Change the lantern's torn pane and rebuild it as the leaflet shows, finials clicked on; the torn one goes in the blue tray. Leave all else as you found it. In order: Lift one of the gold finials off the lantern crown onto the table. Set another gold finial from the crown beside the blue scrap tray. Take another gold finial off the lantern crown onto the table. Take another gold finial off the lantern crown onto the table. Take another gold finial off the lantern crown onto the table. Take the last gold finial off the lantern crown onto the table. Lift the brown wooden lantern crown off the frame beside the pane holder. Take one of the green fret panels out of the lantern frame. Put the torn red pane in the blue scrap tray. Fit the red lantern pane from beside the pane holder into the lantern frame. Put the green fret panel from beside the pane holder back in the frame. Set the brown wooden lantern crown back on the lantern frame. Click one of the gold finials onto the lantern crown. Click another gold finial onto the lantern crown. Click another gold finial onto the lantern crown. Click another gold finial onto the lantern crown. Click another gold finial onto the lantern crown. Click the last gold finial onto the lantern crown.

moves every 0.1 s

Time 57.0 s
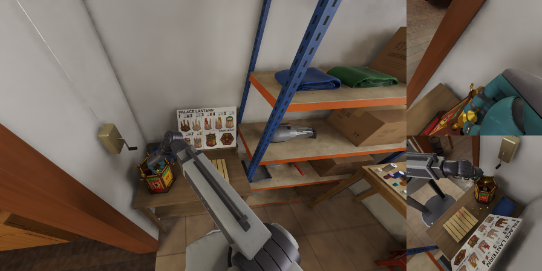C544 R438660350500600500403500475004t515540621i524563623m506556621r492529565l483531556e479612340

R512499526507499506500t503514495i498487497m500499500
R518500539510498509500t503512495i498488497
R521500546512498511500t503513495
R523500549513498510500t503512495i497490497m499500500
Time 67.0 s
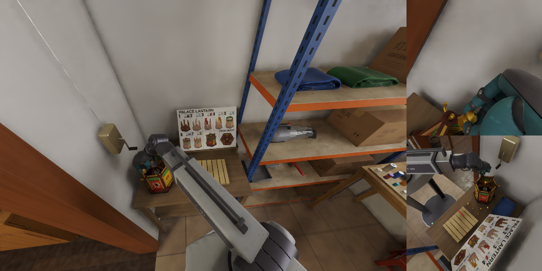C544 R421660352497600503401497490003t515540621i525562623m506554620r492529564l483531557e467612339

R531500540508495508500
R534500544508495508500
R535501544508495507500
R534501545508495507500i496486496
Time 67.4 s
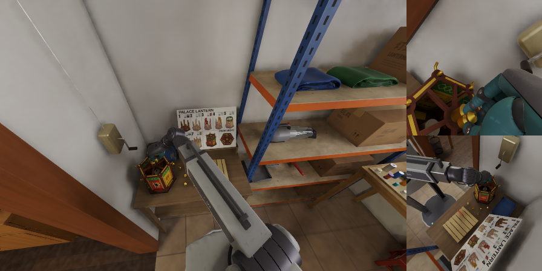C544 R434660370485598513403487482003t514540621i525561623m506554621r492529564l483531557e481615351

R533501544508495506500
R534500544507496505500t505515494i496485496
R534500543506496504500
R535500544506495503500i497486496
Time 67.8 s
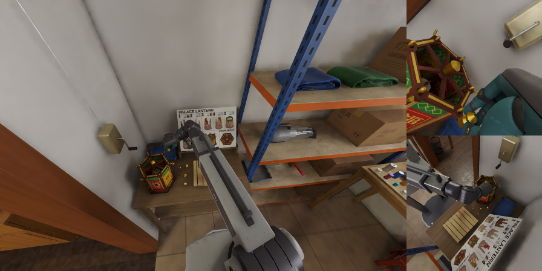C544 R447660388475594521405481473003t514539621i524561623m506554621r492529564l483531557e495617366

R535501543505495502500i497487496m500501500
R535500542504496501500
R534502535503496500500
R526512507502496499500
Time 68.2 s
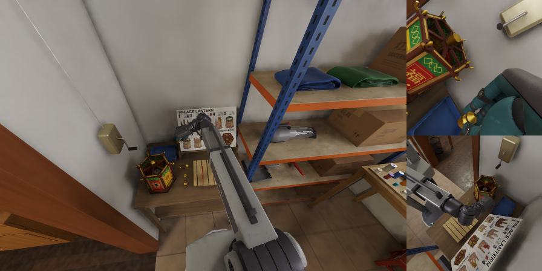C544 R462661405471592525408481465004t514539621i524561623m505554620r492529564l483531557e507618382

R515523477502495498500
R506529460501495497500
R502531456499495496500
R500532457498496495500
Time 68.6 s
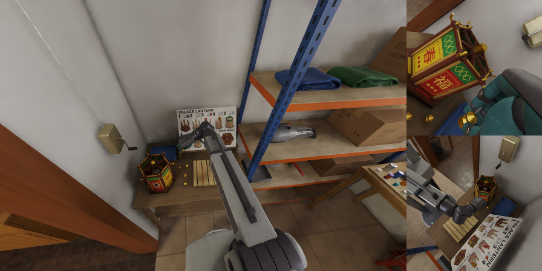C544 R465672392473593524410484459004t514539621i524561623m505554620r492529564l483531557e509627370

R499532458497495494500
R499531459496495493500
R499531458495495493500
R498531458494495493500
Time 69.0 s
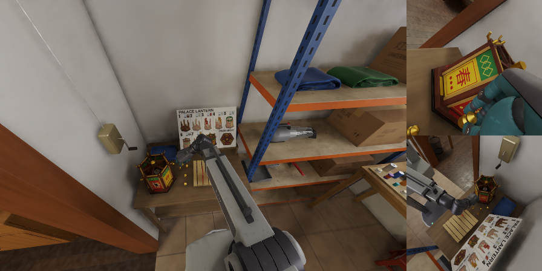C544 R465686373480596519412491453004t514539621i524561623m505554620r492529564l483531557e506635357

R498532458494495492500
R498532459493495491500
R498532460492495491500
R498529465493495492500t506516493m501502501
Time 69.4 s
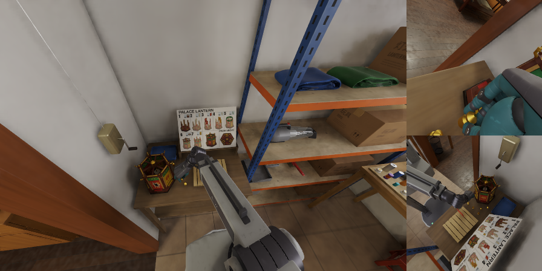C544 R464700355491599508415497448004t514539621i524561623m505554620r492529564l483531557e500644347

R498527471494496493500
R499524483495497494500
R500522493496497496500
R501518499
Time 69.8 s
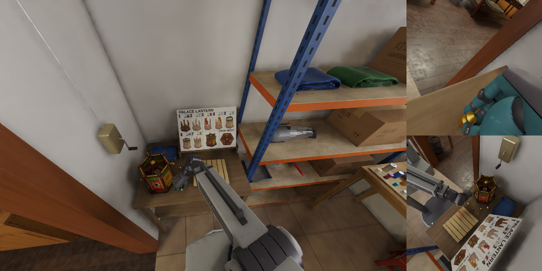C544 R464711346500600501418500443004t515539621i524561623m506554621r492529564l483531557e496652344

R501514500499500500500
R501507501
hold
hold
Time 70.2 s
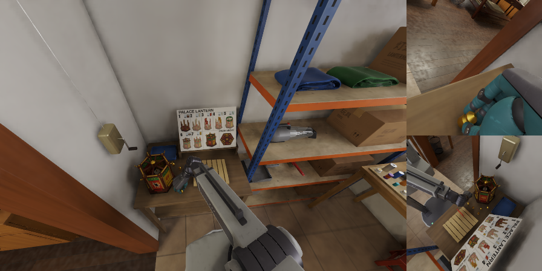C544 R464714346500600500418500443004t515539621i524561623m506554621r492529564l483531557e495655344

Rt503512495i498489497
Rt501504498i499496499m500501500r500500499
R501500501t500499500i500501500r500500501
Rr499500500
Rt500499500i500501500m500502500r500500499
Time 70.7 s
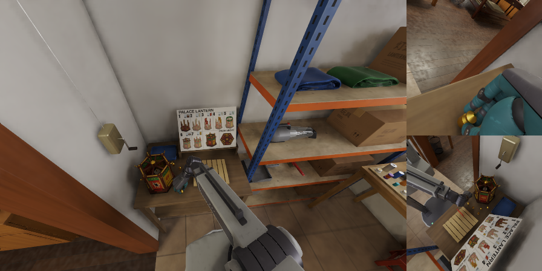C544 R464714346500600500418500443007t515537621i524563623m506555620r492529565l483531557e495655344

Rr500500499
R501498501t500497500i499502500m500504501
R501494501t501492500i499507500m500510501r500500503l500500503
R501482501501501501500t501487500i500512500m500514502r500499505l500500505
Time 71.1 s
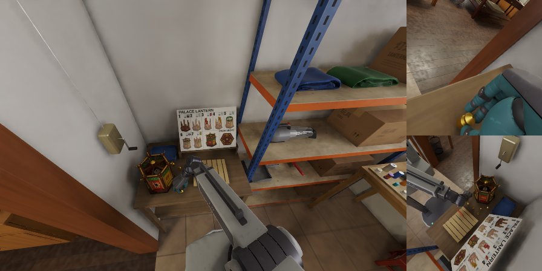C544 R464713346500600501418500443018t515532621i523568623m506562621r493529566l483531558e495654344

R502471504502502502500t500488500m500513501r499501509l500501510
R505464518505504505500i500504500m500508501l500500505
R507463534507506508500t500497501i500499500l500500503
R509463542508507510500r500501503l500501502
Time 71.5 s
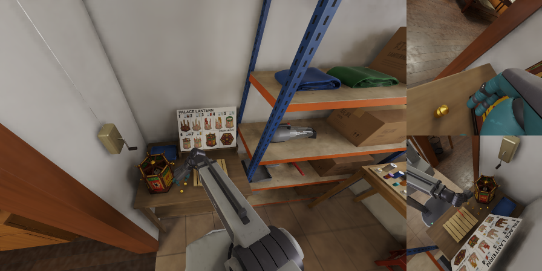C544 R465699353493600507415498448036t515522622i524574623m506572623r492530574l482531565e500643345

R509465544508507510500r500501503
R509466545508507509500l500501502
R509465547507508509500r500501502l500501505
R509466546506508508500
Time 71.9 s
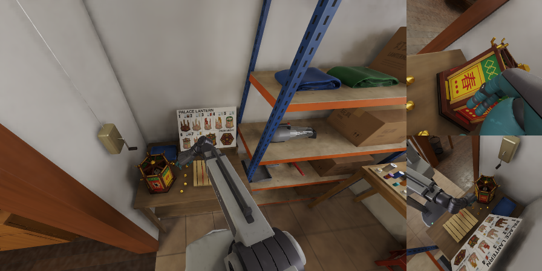C544 R468684372481596519410491457036t515522622i524574623m506572623r492531577l482532568e508634354

R509466546505507507500
R509466546504507506500l500500501
R509466547503507506500
R508466547501507505500
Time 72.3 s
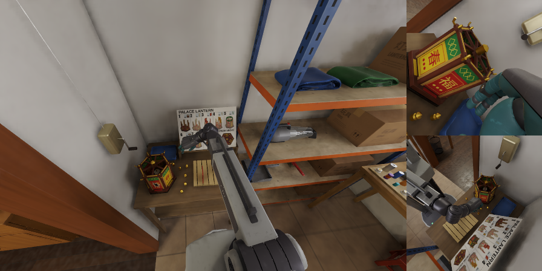C544 R471670391475593526407485465036t515522622i524573623m506572623r492531578l482532570e514624367

R507466546500507504500
R505468541499508503500
R498473530498507502500
R482483504497507501500
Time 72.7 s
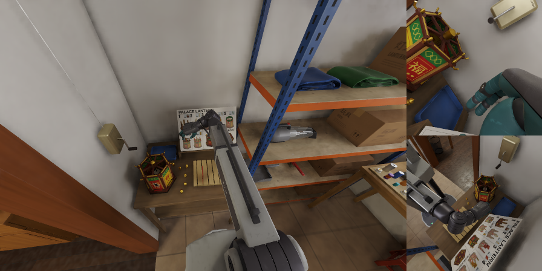C544 R471655408474593526405480477036t515522622i524573623m506572623r492531578l482532570e516615380

R467494477496507500500
R459499463495507498500
R458500462494507497500
R457500462493507496500
